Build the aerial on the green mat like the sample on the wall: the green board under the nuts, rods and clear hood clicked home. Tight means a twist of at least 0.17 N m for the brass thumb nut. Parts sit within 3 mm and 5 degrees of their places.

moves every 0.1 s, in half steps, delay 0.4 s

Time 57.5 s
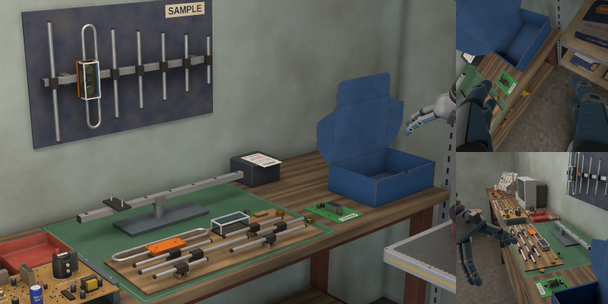C518 R635637702482583553592533479126t518426647i518574647m482574647r482426647e639503622

hold
B500504500
B500513500
B500526500
B500540500
B500552500
B500561500
B500566500
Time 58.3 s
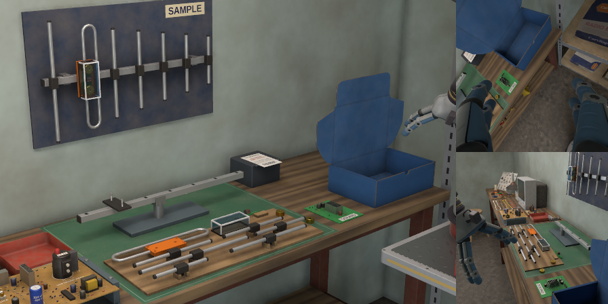C518 R632637699482583552592533479126t518426647i518574647m482574647r482426647e635503619

B500568501
B500568501
B500564500
B500558500
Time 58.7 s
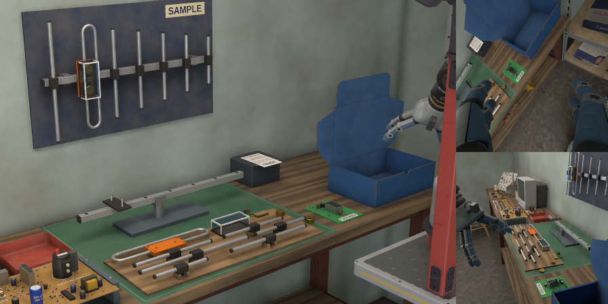C518 R616637687482583553592533479126t518426647i518574647m482574647r482426647e623503609

B500549500
B500538500
B500525500
B500512500
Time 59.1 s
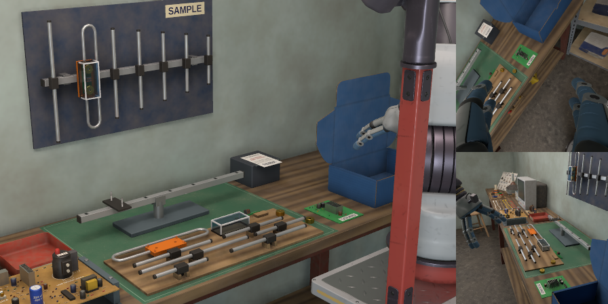C518 R593637668482583553592533479126t518426647i518574647m482574647r482426647e597503588

hold
hold
hold
hold
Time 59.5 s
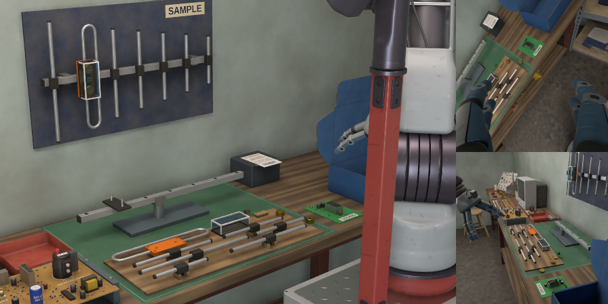C518 R584637661482583553592533479126t518426647i518574647m482574647r482426647e589503581

hold
R500502500
R499510502e497510503
R497522503e493522506
R496536505e491534507
R497546501e491542512
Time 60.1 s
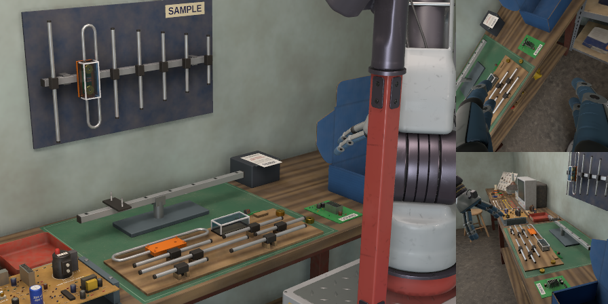C518 R584637661482583553592533479126t518426647i518574647m482574647r482426647e588503581

R498558499e493548519
R501556498e494546517
R500552500e494544515
R500544500e493540508
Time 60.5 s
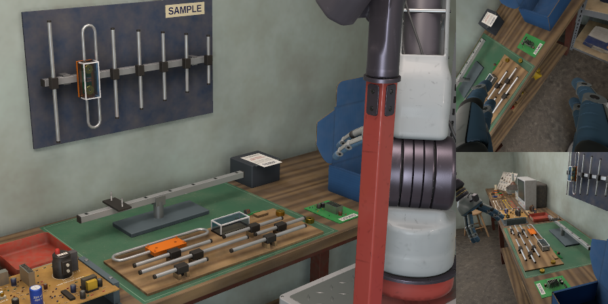C518 R584642662482583553592533479126t518426647i518574647m482574647r482426647e586509583

R500542500e493540506
R500542500e493540506
R501542498e494540504
R501542498e494540504
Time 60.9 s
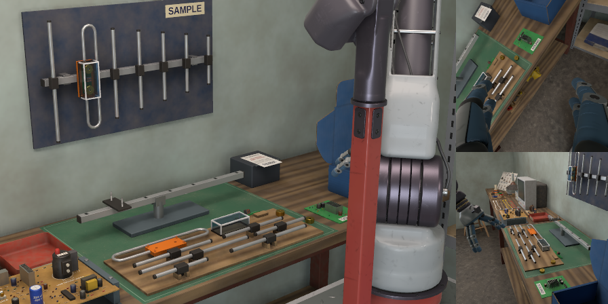C518 R583653662482583553592533479126t518426647i518574647m482574647r482426647e585518586

R501542498e494540504
R500544500e496542505
R503544499e497542503
R503544499e497542503
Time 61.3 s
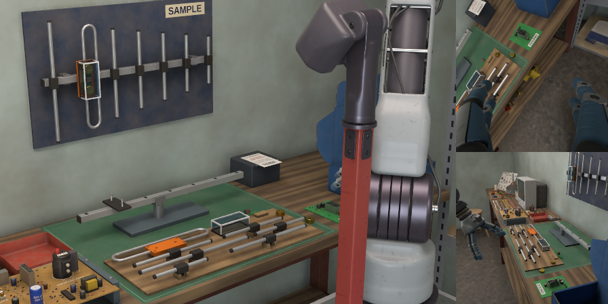C518 R584661661482583553592533479126t518426647i518574647m482574647r482426647e584526587

R501544498e496542505
R501544498e497542503
R501536498e493540495
R501524498e494530489
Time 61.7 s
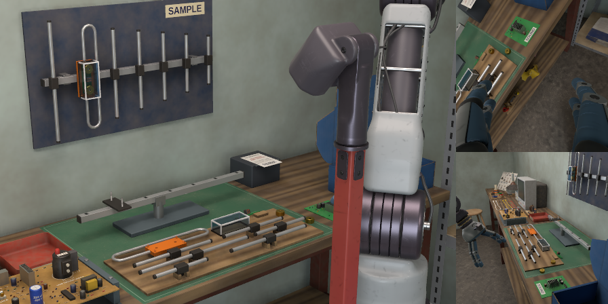C518 R584669661482583553592533479126t518426647i518574647m482574647r482426647e583533588

R501510498e497514492
Re499504497
hold
hold
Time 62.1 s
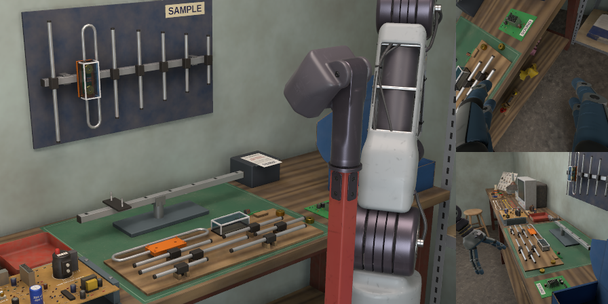C518 R584678661482583553592533479126t518426647i518574647m482574647r482426647e583541588

hold
R485498501498484499500t500502500i500499500m500499500r500501500
R467492502496468499500t500505500i500495500m500495500r500505500
R449492504493452495500t500508500i500492500m500492500r500508500
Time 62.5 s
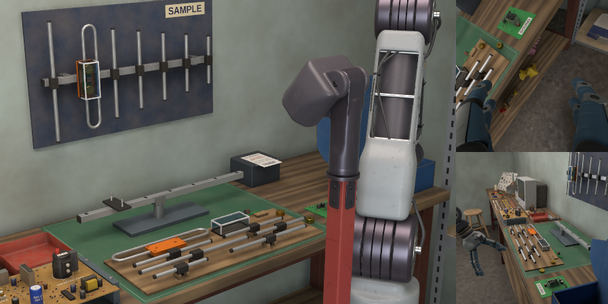C518 R584679661482583553592533479126t518426647i518574647m482574647r482426647e582543587

R443494504493444495500t500510500i500490500m500490500r500510500
R438496504493440495500t500504501i500493502m500493502r500507502
R438496504494438493500t500520503i500469503m500469503r500531503
R437498503495438492500t500497499i500500499m500500499r500500499
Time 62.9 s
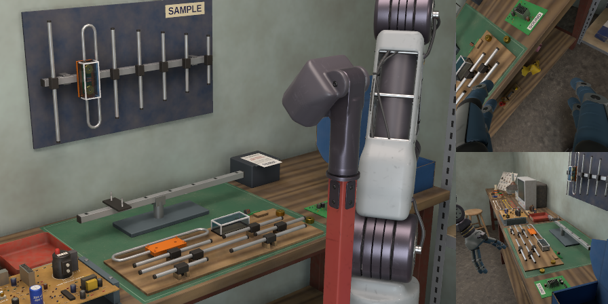C518 R580678661476584548594532492124t518430647i518570647m482570647r482430647e582543587

R437500503495438492500t500497498i500505497m500505497r500495497
R437498503497438492500t500502500i500497499m500497499r500503499
R436498505497438492500t500500499i500506498m500506498r500494498
R436500505498440493500
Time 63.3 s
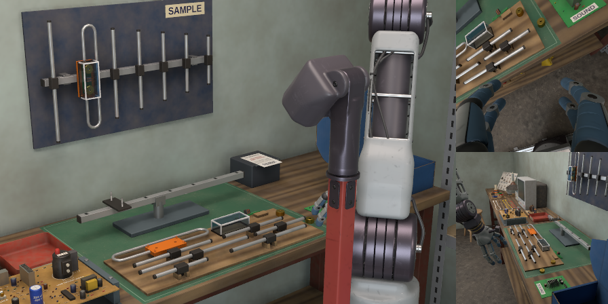C518 R565677661462588529590527535087t518445649i518548650m482548650r482452650e578544591

R436500505499440491500
R435500503499440491500
R434500505501438492500t500499500i500501500m500501500r500499500
R434500505503438493500
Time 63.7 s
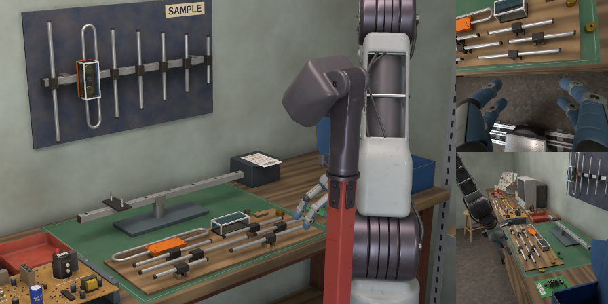C518 R552677662459591510569523569102t518440647i518558647m482558647r482442647e573546597

R434500505503440493500
R434500505503440493500
R434502505505440493500
R433502502507440494500
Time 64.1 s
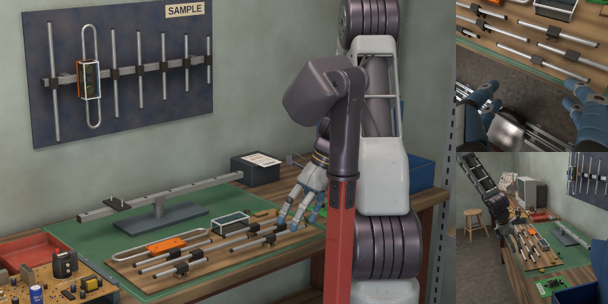C518 R539677662465593493535520592107t518438647i518562646m482562646r482438646e566549602

R433502502507440494500
R433502502507440494500
R433502502507440494500
R433502502508440497500
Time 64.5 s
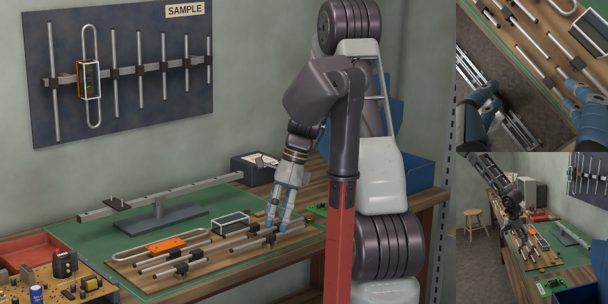C518 R526677663475595484495516599107t518438647i518562646m482562646r482438646e557552606

R435502503508440497500
R435504503509440499500
R434504500509438499500
R434504500508438501500
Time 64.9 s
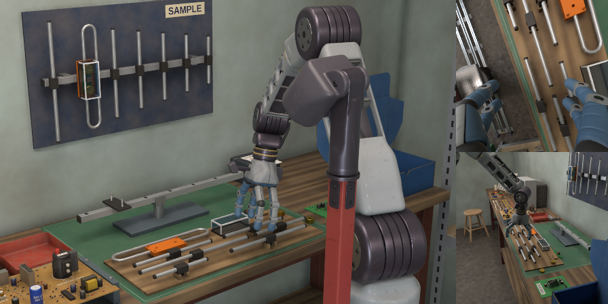C518 R513678663487597480455512588107t518438647i518562646m482562646r482438646e547556608

R434504500510440502500
R434506500510440502500
R434504500509440504500
R435504503509440504500
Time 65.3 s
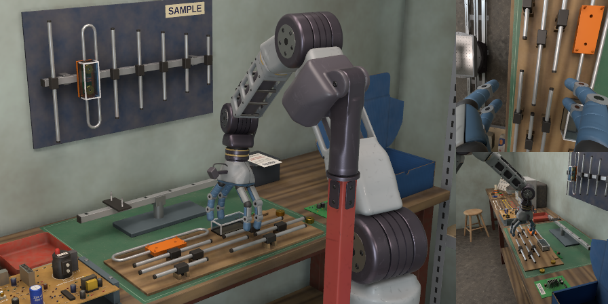C518 R501678663496598482425509566107t518438647i518562646m482562646r482438646e540558609

R435506501509440505500
R434508500507440505500
R435508501507440505500
R435510501506440507500
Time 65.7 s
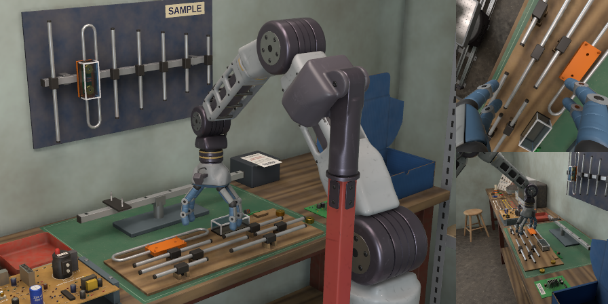C518 R486679664501599489403504524107t518438647i518562646m482562646r482438646e530562608

R435510501507440509500
R436514499505440508500
R440514500505444508500
R451520500503454508500
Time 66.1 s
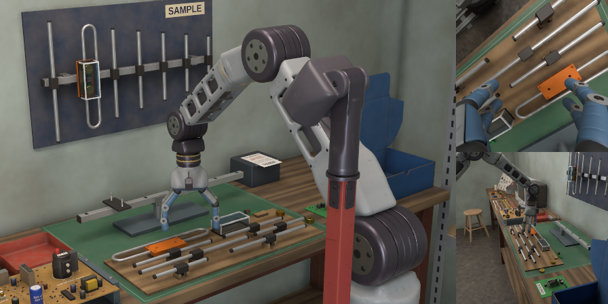C518 R475681664502600494401501487107t518438647i518562646m482562646r482438646e524565608

R465522502502466505500
R481516499501480503500
hold
R500500500499500502500
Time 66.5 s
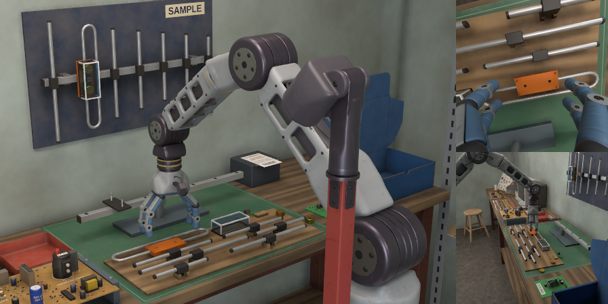C518 R461684664497600497416496446107t518438647i518562646m482562646r482438646e517570608

hold
hold
hold
R509516493
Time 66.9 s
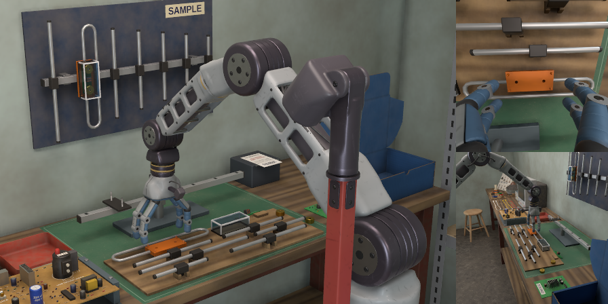C518 R458686664497600497421496439107t518438647i518562646m482562646r482438646e515572608

R517534485
R514544486
R505540493
R501526498
hold
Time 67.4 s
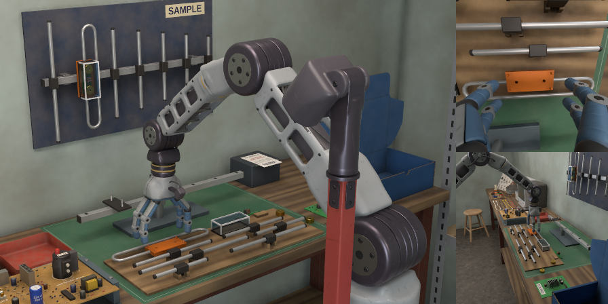C518 R459687664496600497421495439107t518438647i518562646m482562646r482438646e515572609

hold
Rt500503500i500498500m500498500r500502500
Rt500506500i500494500m500494500r500506500
Rt500509500i500491500m500491500r500509500
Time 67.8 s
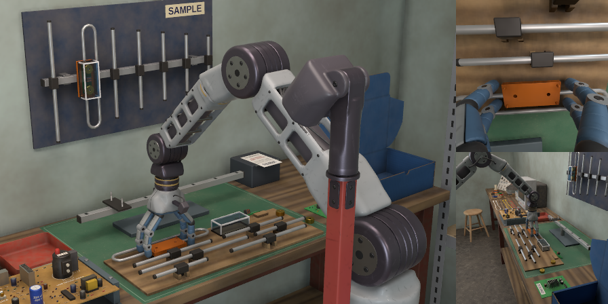C518 R461695662496600497421495439107t518438647i518562646m482562646r482438646e514574610

Rt500508500i500494500m500494500r500506500
Rt500501500i500494500m500494500r500506500
Rt500501501i500490501m500490501r500510501
Rt500514501i500472499m500472499r500527499
Rt500528499i500458494m500457494r500543494
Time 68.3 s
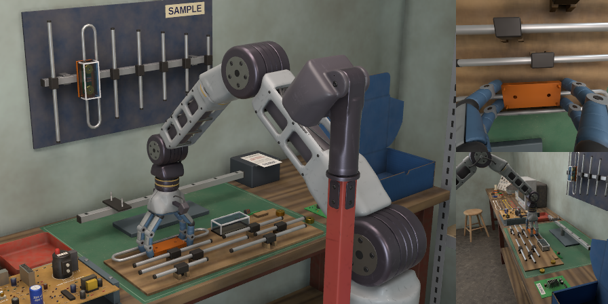C518 R461695662496600497421495439094t518446646i518555646m482555646r482445646e514574610

R500498500t500531497i500455492m500455492r500548492
R500486500i500457493
R499472502
R501468503t500529498m500457493r500546493
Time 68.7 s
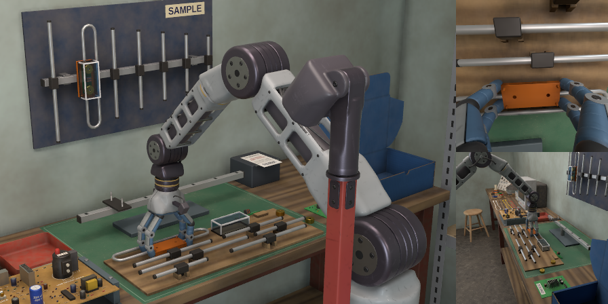C518 R461694662496600497421495439090t518445647i518552647m482552647r482446646e514574610

R502472501t500526499i500460494m500460494r500543494
Rt500523499i500464495m500463495r500540495
R500492500t500521500i500467497m500467497r500536497
Rt500519500i500469498m500469498r500534498
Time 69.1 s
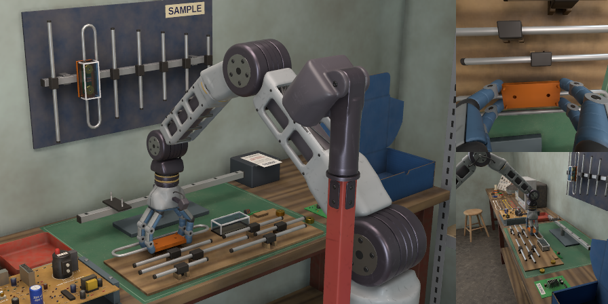C518 R461691662496600497421495439090t518446647i518552647m482552647r482446646e515572609

Rt500518500i500471498m500471498r500533498
Rt500519500
R497486503500506500500t500520500i500469498m500469498r500535497
R491460512500516500500t500521500i500468497m500467497r500537497
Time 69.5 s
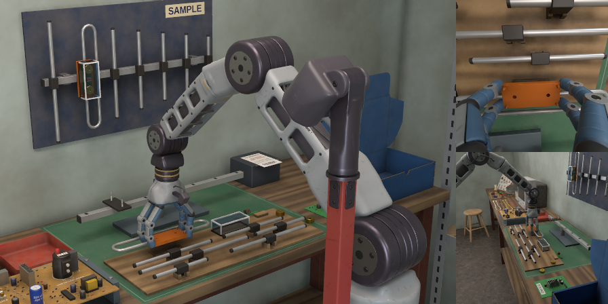C518 R461688662496600497421495439090t518446647i518552647m482552647r482446647e516571608

R482440523500530500500t500522499i500467496r500537496
R474434533501544498500t500523499i500466496m500465496r500538496
R468440539501552498500
R465448542500556500500
R466458545500558500500
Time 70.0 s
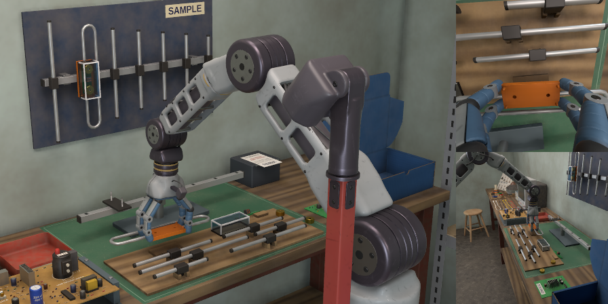C518 R460683664496600497416495445090t518446647i518552647m482552647r482446647e517570608

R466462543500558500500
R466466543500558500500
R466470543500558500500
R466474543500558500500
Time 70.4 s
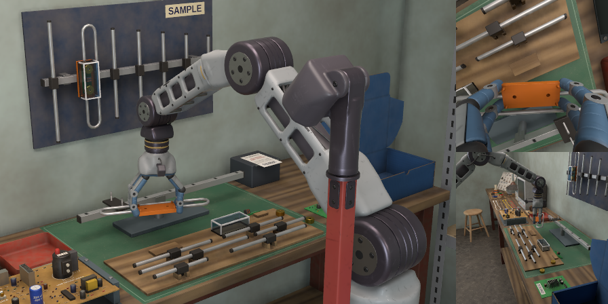C518 R454672672496600499402495479090t518446647i518552647m482552647r482446647e516571609

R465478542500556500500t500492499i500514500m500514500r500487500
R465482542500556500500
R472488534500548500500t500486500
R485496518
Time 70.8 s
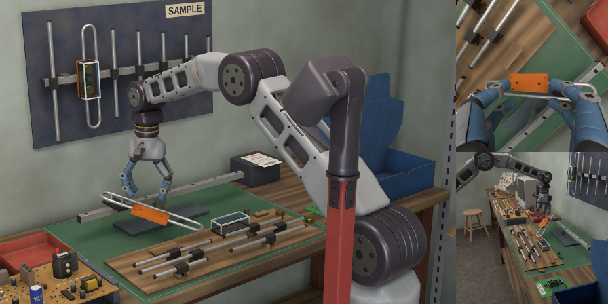C518 R446664681496600500403496524041t518466646i518523644m482523644r482478644e511580614

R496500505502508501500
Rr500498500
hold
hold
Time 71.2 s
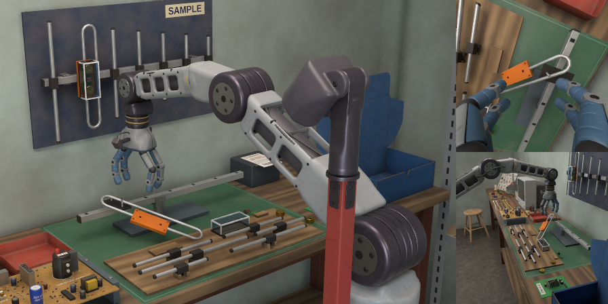C518 R441661688496600501415496553082t518450647i518548646m482549647r482452647e507588618

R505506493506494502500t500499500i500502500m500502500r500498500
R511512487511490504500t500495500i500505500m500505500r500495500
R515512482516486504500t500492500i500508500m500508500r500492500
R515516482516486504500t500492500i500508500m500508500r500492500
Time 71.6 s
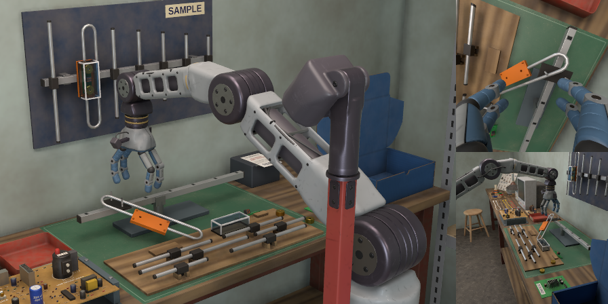C518 R441662688496600502415496553084t518450647i518550646m482550646r482450647e507589618

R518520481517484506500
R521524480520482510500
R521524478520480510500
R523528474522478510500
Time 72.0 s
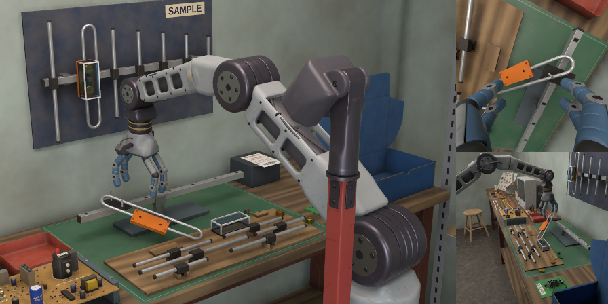C518 R443664685493599511412489545099t518442647i518557646m482557647r482442647e511579613

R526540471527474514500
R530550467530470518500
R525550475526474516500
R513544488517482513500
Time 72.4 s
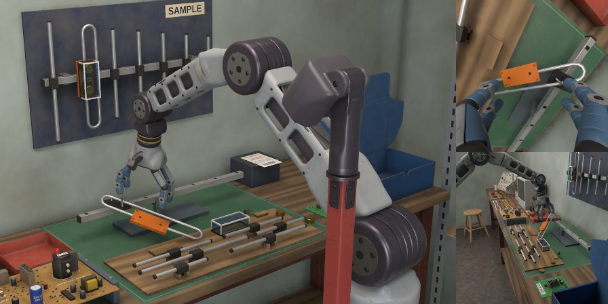C518 R446669682485597521408479533103t518440647i518559646m482560646r482440647e515571608

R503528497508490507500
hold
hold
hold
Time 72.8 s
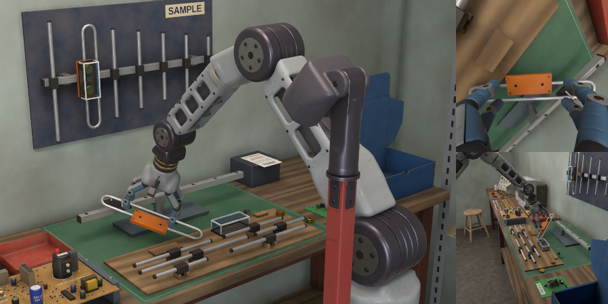C518 R451679677469589535407464509104t518440647i518560646m482560646r482440647e521563602

hold
R498512506502500501500
R496526509
R494532510
R492524510
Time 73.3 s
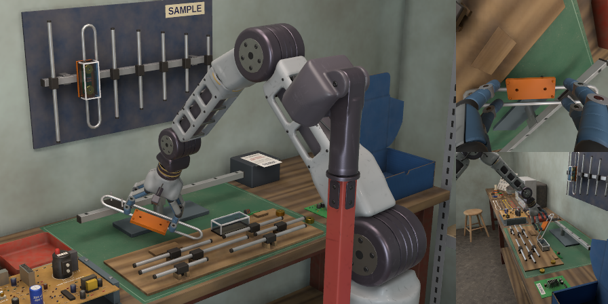C518 R451680677467588535407463507104t518440647i518560646m482560646r482440647e521564603

R493516506
hold
hold
Rt500504500i500498500m500498500r500501500
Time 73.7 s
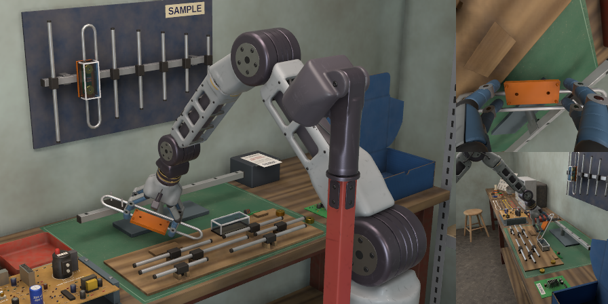C518 R450685679467587536408462507104t518440647i518560646m482560646r482440647e518567605

Rt500507500i500494500m500495500r500505500
Rm500495500r500504500
Rt500502500i500494500m500495500r500504500
Rt500496500i500499500m500494500r500504500
Rm500499500r500504500
Rt500504501i500491501m500492501r500507501
Rt500518500i500473499m500474499r500525499
Rt500530498i500457494m500458494r500542495
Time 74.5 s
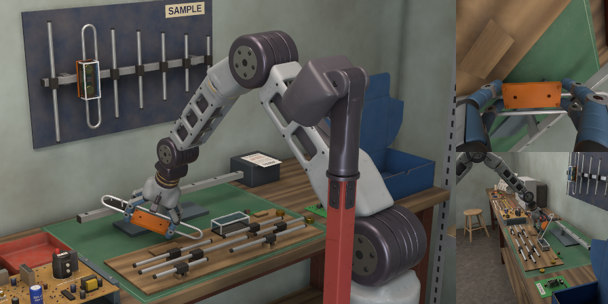C518 R449686679467587536408462507096t518443647i518555646m482554646r482445647e518568606

Rt500532497i500454491m500454491r500548492
R500498500i500454491
R502482501
R503464503i500455492m500455492r500546493
R503452503t500528498i500458493m500458494r500543494
R503458503t500525499i500462495m500462495r500539496
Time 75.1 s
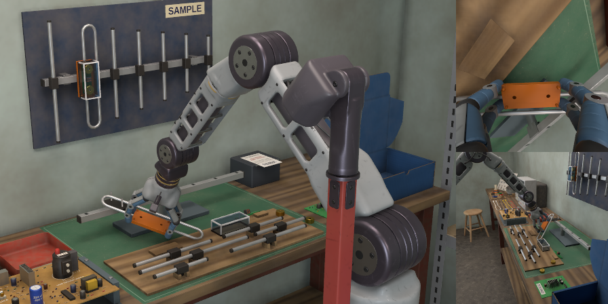C518 R449686679467587536408463507090t518446647i518551647m482552646r482446647e518568606

R502474501t500523499i500465496m500465496r500536497
Rt500521499i500467496m500468497r500533497
R500498500t500520499i500469497m500469497r500532498
Rr500531498
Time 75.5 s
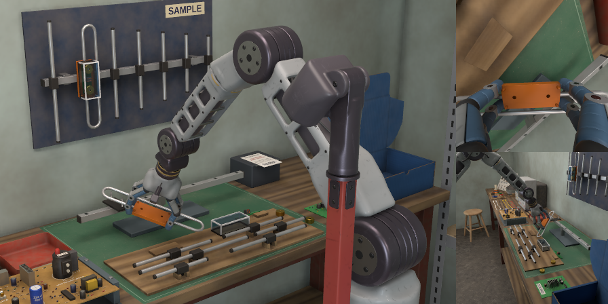C518 R450679679467587536408462507089t518446647i518551647m482552646r482446647e520565604

R500500500i500470498m500470498
R497488503499502497500t500520500
R492462505495510496500
R482444514490520492500t500521500i500468497m500468497r500534498
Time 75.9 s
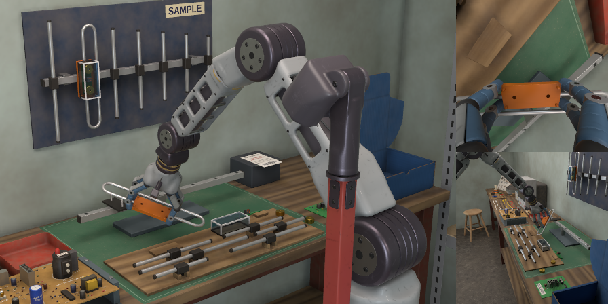C518 R450677680467587536408462507090t518446647i518551647m482552646r482446647e521563603

R472444523483534487500t500522499i500467496m500467496r500535497
R464458531476544484500
R463466535473548486500
R463478535472548489500
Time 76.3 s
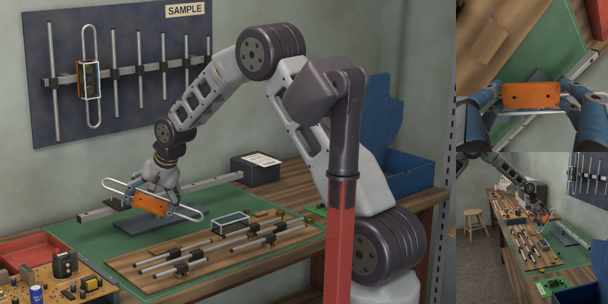C518 R449672680470589535407464512090t518446647i518552647m482552647r482446647e521563602

R464486533471546491500
R468494528474540494500
R476500523482530497500
R483500517487524499500
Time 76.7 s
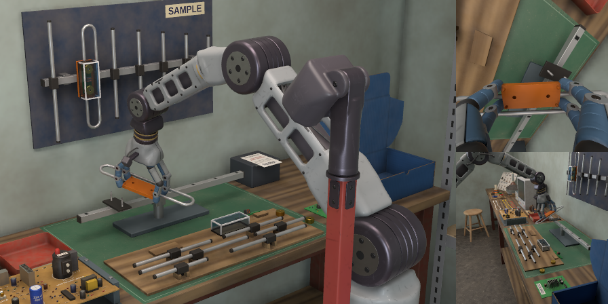C518 R443664686488596526413478544090t518446647i518552647m482552646r482446647e514570606

R483502515487520499500i500468497m500468497r500534498
R483506515487520499500
R486512514489518500500
R490514509491514501500
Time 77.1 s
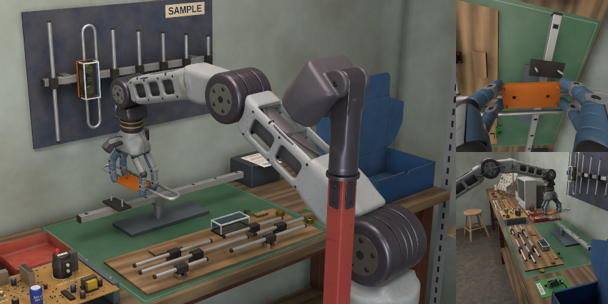C518 R437663691497599511428490569090t518446647i518552647m482552646r482446647e505591618

Ri500467496m500467497r500535497
R499502502
hold
hold
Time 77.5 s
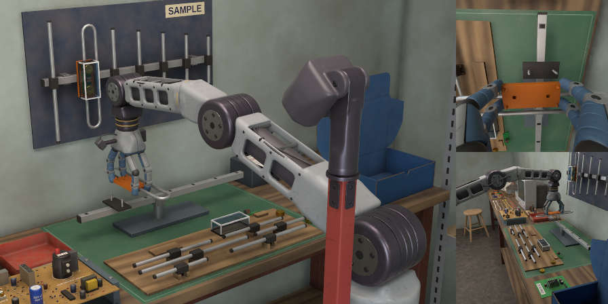C518 R434665693498600504437496577090t518446647i518552647m482552647r482446647e501604622

hold
R481504499503500503500
R464508499506500507500
R454514497508498507500
R460514498507498505500
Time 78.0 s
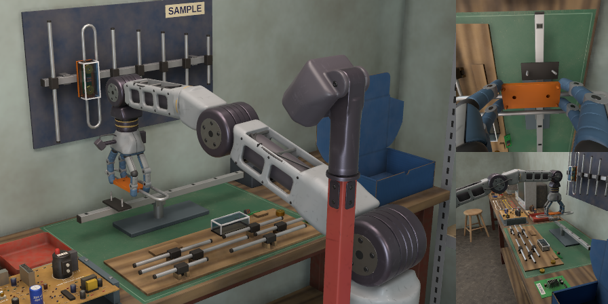C518 R434666694498600502438497578090t518446647i518551647m482552647r482446647e501609624

R473520498
R489524500
R499524502
R502524501
